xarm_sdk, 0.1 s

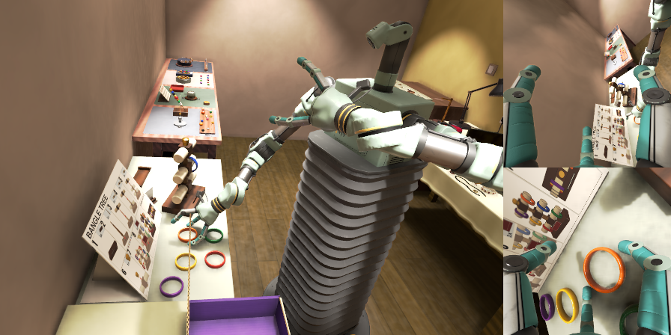R 609 -217 38, 72 -20 -67, -64 18 -74, 103, tips 0 -59 147, 52 30 147, -51 30 147. L 445 121 668, 1 -100 -7, -92 2 -40, 142, tips 0 82 147, 71 -41 147, -71 -41 147. Base. Camera 913 712 890, -45 -74 -49, -88 46 11
right.set_servo_cartesian([608.5, -217.3, 38.1, -131.9, 0.2, -105.4])
right.set_gripper_position(614)
right.move_thumb(0.0, -58.9, 146.8)
right.move_index(51.9, 29.7, 147.0)
right.move_middle(-51.5, 29.7, 146.8)
left.set_servo_cartesian([445.3, 120.7, 668.3, -99.7, -66.2, -170.4])
left.set_gripper_position(850)
left.move_thumb(0.0, 82.0, 146.6)
left.move_index(71.1, -41.1, 146.5)
left.move_middle(-71.1, -41.0, 146.5)
base.move(0.0, 0.0, 0.0)

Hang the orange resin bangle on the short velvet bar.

right.set_servo_cartesian([610.0, -218.0, 32.7, -131.9, 0.2, -105.4])
right.set_gripper_position(483)
right.move_thumb(0.0, -47.7, 146.8)
right.move_index(42.1, 24.7, 147.0)
right.move_middle(-41.7, 23.9, 146.9)
left.set_servo_cartesian([445.5, 120.9, 668.3, -100.0, -66.2, -170.1])
base.move(-0.1, 0.1, 0.0)
